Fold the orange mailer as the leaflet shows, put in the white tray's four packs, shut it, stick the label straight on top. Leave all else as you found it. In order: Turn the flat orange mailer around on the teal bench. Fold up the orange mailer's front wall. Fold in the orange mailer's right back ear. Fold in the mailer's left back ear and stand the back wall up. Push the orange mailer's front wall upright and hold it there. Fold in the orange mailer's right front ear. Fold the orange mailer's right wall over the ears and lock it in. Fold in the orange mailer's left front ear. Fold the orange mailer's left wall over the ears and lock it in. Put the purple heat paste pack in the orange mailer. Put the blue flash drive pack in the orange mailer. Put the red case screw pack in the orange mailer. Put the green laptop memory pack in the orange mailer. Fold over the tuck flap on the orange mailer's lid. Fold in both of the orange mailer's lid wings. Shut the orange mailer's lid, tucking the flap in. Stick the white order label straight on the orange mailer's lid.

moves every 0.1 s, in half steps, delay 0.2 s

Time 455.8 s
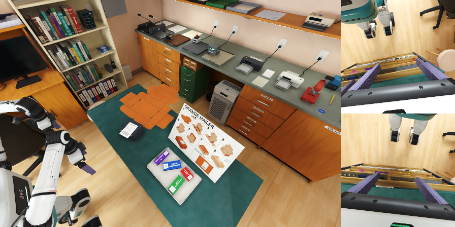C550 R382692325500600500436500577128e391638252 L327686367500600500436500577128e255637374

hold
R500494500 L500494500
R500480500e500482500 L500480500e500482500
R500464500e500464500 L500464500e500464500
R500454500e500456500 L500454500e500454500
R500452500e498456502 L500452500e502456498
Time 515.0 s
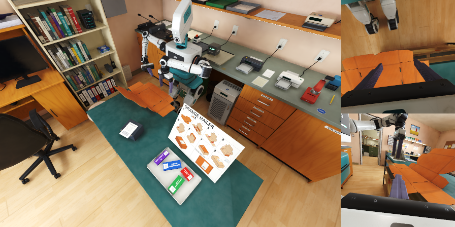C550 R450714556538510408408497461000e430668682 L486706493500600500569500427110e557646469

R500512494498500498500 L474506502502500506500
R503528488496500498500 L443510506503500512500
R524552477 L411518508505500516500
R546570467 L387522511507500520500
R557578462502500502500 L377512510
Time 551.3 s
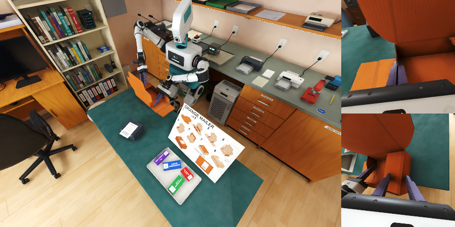C550 R434716516493582443439541567045e429619618 L458727465442559444430500572002e554654467

R496540500525504546495e556488407
R496546502523502544500e540510408
R498546502520502537493e526522415
R496538504511502521500e501526448
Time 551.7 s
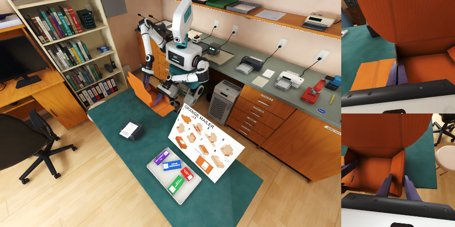C550 R433722516466584458433510574039e443615598 L458727465442559444430500572002e554654467

R496528506504500506491e483522481
R493516508e476516502
R491510511502502498490e475514508
R489506515504502498490e477512513
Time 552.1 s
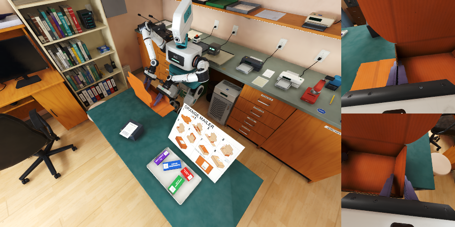C550 R432726516458581460432501574029e442618592 L458727465442559444430500572002e553654467

R487504517506502500490e479510513
R487502515506502502490e481510511
R489502513504502502490e483508509
R491502509504502502491
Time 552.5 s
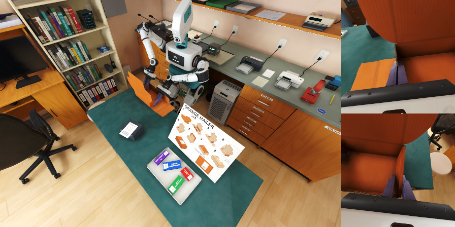C550 R431726518459582460433502574017e437620596 L458727466442560444430500572002e553654467

R494502506504502500493
R496504504504502500495
R498504504502500500495
R498502504502500500495
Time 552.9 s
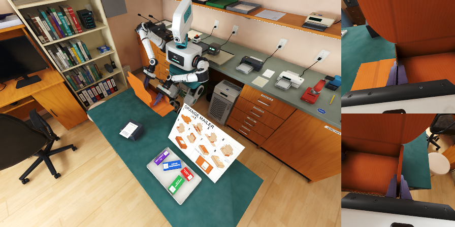C550 R430726519457582461433500574009e436621596 L458727466442559444430500572002e553654467

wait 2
R498508500e490510499 L504506496500500500524
R496512498e484516499 L506494500
L515466511
L522434526498502500521
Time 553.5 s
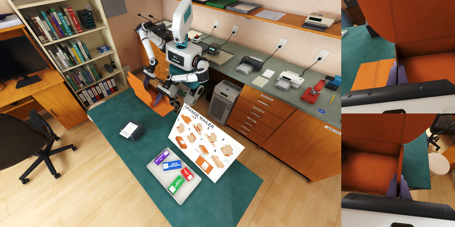C550 R430726518458582461432500573008e434622596 L458727466442560444430500572002e554654467

L519414541496518496500e547446513
L505414548497534490494e559442516
L485432549495542488500e547454515
L467456548495546486489
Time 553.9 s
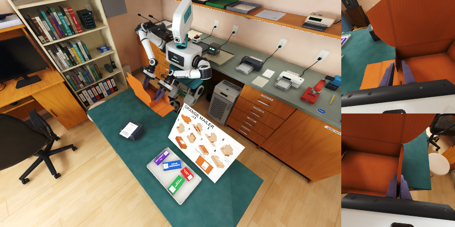C550 R430726518457582461432500574008e434622596 L462713472439560448437503578026e563644469

R498512502502500498500 L443478550495556482500
L426490555493564480495e473478512
L420494557491566481500e453480515
L420496557491564481500
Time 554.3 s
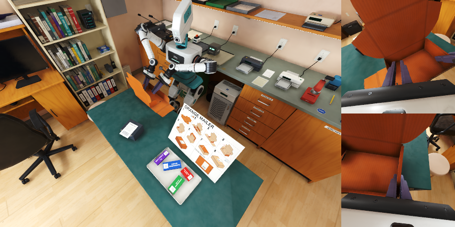C550 R430726518457582461432500574008e434622596 L451704485431568475478513597010e563638472

L420502557493564482500
L420504559493564482500e418550495
L428514559493564484490e410568496
L440526558493560484500
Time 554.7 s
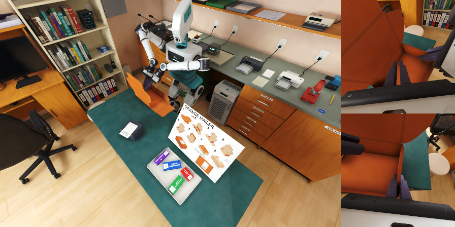C550 R430726518457582461432500574008e434622596 L436703496435576499521519596010e547641474

L451526551495550488500
L461522540495538490500
L476520525496524494500
L489518511498512498500
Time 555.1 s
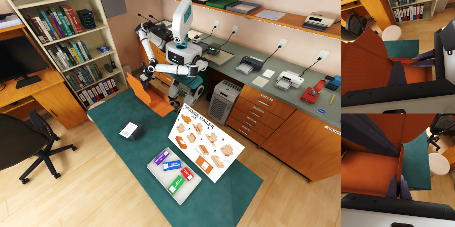C550 R430726518457582461432500574008e434622596 L423708508448583520559517579000e530651477

L498516500
L498512498
L500512496
hold
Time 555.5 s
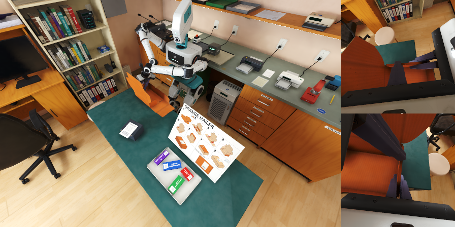C550 R430726518457582461432500574008e434622596 L421711510452584524566517573000e527653478

hold
L500520496
R498512504500500498510 L500528496
R498512504500500498504e490510499 L500534496
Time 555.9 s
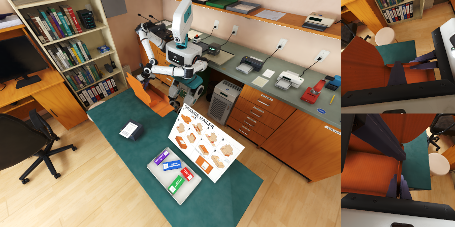C550 R430726518457582461432500574008e434622596 L421711510451584524566518573000e528654478

Re484514501 L500540496
R498512504
hold
hold
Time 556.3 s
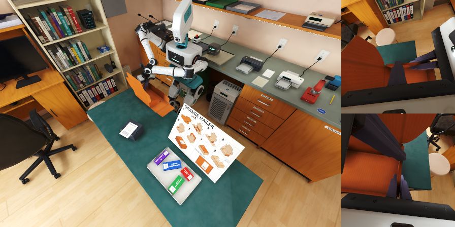C550 R430726518458582461432500574013e432624596 L421711510449583524565518574000e528654477

R498504500502500500503
hold
hold
hold
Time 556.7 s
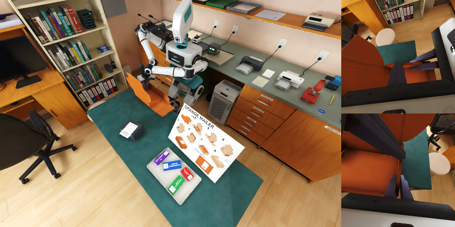C550 R430727519458582461432500574013e432624596 L421711510449583524565518574000e528654477

R496502500500500498507
hold
R498502498500500500500
hold
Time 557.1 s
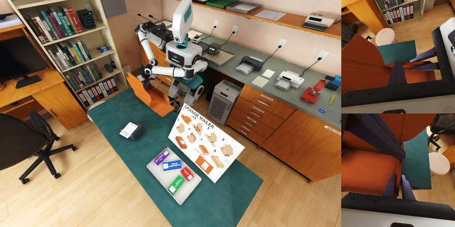C550 R430727519458582461432500574020e432624597 L421712510450583524565518574000e528654477

hold
hold
L500534496
L500526496
L500516496
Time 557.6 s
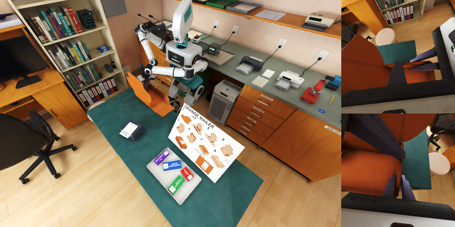C550 R430727519458582461432500574020e432624596 L421712510450583524565518574000e528654477

L500510496
L500506496
hold
L500506498
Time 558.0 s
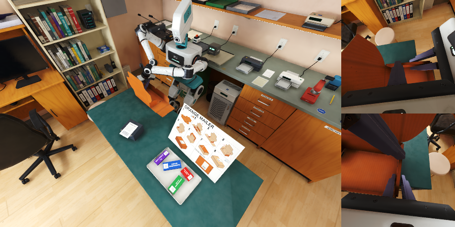C550 R430727519458582461432500574020e432624596 L421711510451584524566517573000e527654478

hold
hold
R500502498500500500480e492508501 L500496498
Re488512501 L500482496
R500500498 L505462492494508502500
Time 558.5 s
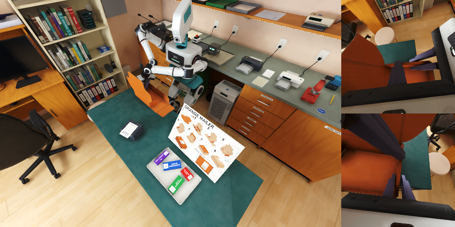C550 R430727519458582461432500574020e431625597 L421711510451584524566517573000e527654478

L515448487490516501500
L527454484488520501500
L541468485486522501500
L571486485482526503500
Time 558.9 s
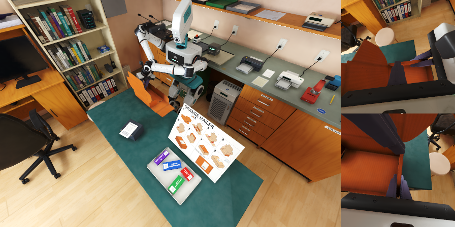C550 R430727518458582461432500574009e430625597 L423703508453585523571521567000e530650478

L601498483480532503500
L618504480478538503500e597494464
L624508480476540502500
L627508482474540500500
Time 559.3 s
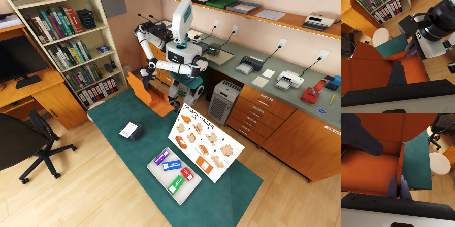C550 R430727518458582461432500574009e430625597 L441700504455587521583531547000e546648471

L626508480476540500500
L612512473478538501500
L601520464478534501500
L594530448478536501500e594532498
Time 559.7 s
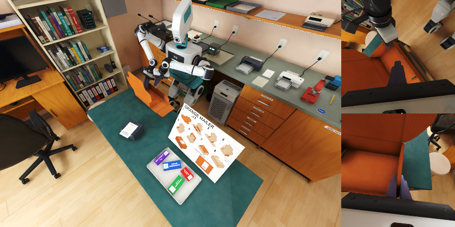C550 R430727518458582461432500574009e430626597 L468701500458589516591540514000e569651466

L591540434476538500500e592538504
L578542437478534501500e580536509
L559542450482530499500
L534542464484524499500
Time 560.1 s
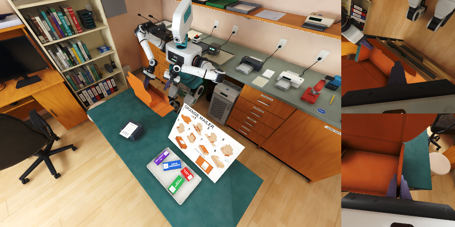C550 R430727518458582461432500574009e430626597 L489709487460591511589541479000e589659467

L514548477486520499500
L501554486488518501500
L493554489488518501500
L494534494
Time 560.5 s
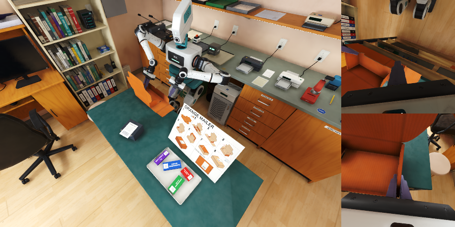C550 R430727518458582461432500574009e430626597 L494718481462592508584538462000e594664468

hold
L500500500
L500500500500500500500
hold
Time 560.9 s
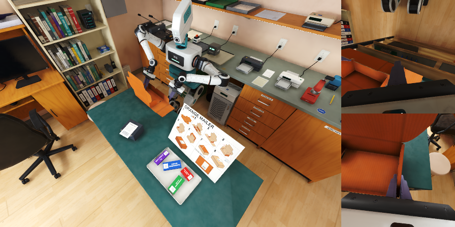C550 R430727518458582461432500574009e430626597 L493724480462592507581537455000e593665467

L496500498
L481500479496500496500
L463500457495500490500
L449500457493500486500e419476485
L442500466493498484500e404468490
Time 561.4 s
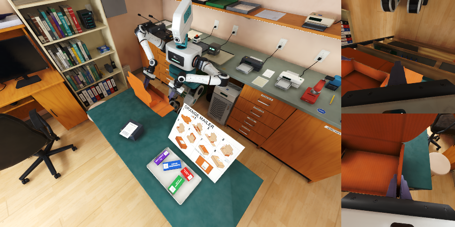C550 R430727518458582461432500574009e431626597 L490724477464593505582534454000e587664466

L435500484491498483500
L432498502489498485500
L439498520493498488500
L448498531497500490500
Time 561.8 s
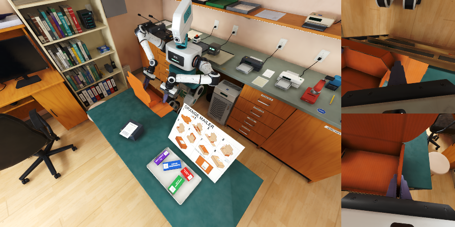C550 R430727518457582462433500574009e431625596 L475724472478597500586520454000e565658464

L459500543501500492500
L468500554502500496500
L484502559504500498500
L496502556504500498500
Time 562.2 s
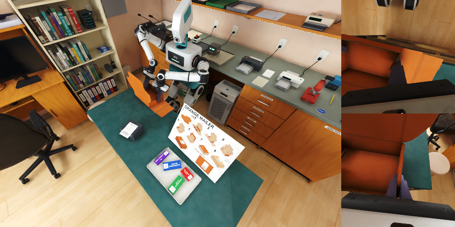C550 R430727518458582462432500574009e431625596 L467724479484599499588514454000e550656467

L501502542
L502500526
L503500514
L502500506
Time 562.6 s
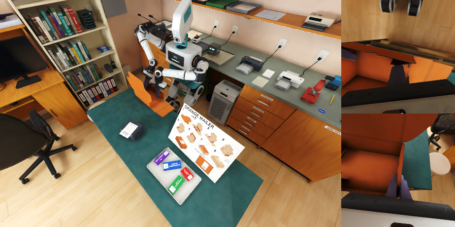C550 R430727518458582461432500573009e430625597 L466724490485599501588513454000e548655468

hold
L500500494
L498498462498500502500
L501498430
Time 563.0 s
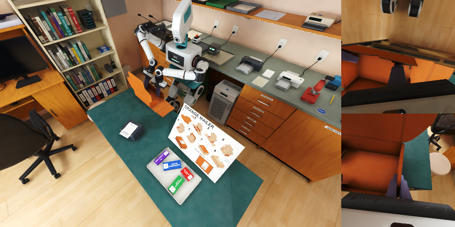C550 R430727518458582461432500573009e430625597 L466724491485599501588514454000e548655468

L519500421496500504500e539500491
L536498432496498506500e559500488
L547486451504490504500
L550480467518482501500
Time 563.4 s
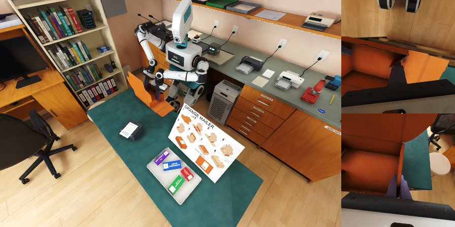C550 R430727518458582461432500573009e430625597 L468724477483599499587514454000e556656466

L549482481532470500500
L547488491544458499500
L542494499552452499500
L542496503556448500500
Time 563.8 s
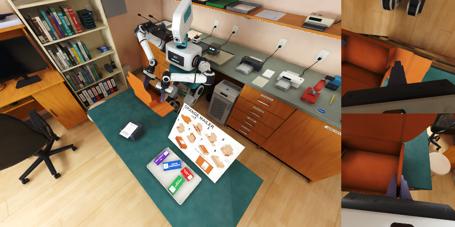C550 R430727518458582461432500574009e430625597 L479720471480597512594522473000e569660464

L542496505556448500500
L542498505556448498500
L542498505556448498500
L540496505556448500500
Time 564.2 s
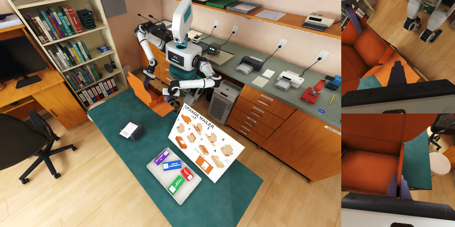C550 R430727518458582461432500574009e430625597 L488719471470586541595524521000e583667464

L540498505556448500500e583524525
L540500505556448500500
L534504502554448500500
L530512500556448500500
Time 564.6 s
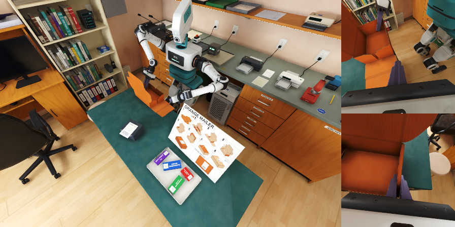C550 R430727518458582461432500574009e430625597 L497719472450564558578505563000e600673469

L524526494556448500500
L519538487556448500500
L511546485556448502500
L507550482554448500500
